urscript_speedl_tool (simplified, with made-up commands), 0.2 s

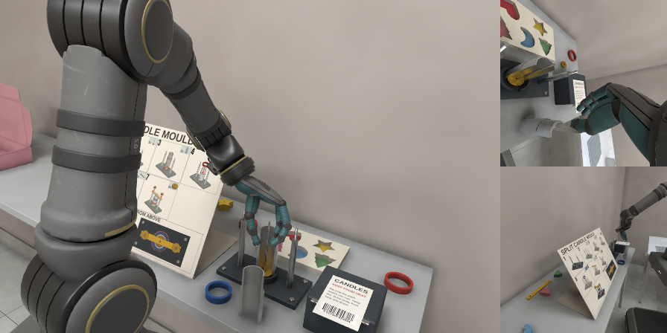R 50 351 556, 2 92 -39, 100 0 5, 17, tips 13 25 105, 17 54 106, 4 54 105. Base. Camera 1313, 2 36 93, 100 -7 0

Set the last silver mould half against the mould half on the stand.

speedl(in_tool([0.001, -0.001, 0.044, 0.00, 0.00, 0.00]), a=5)
rq_move(202)
set_thumb([0.000, 0.000, 0.000])
set_index([0.000, 0.000, 0.000])
set_middle([0.000, 0.000, 0.000])
set_base([0.000, 0.000, 0.00])
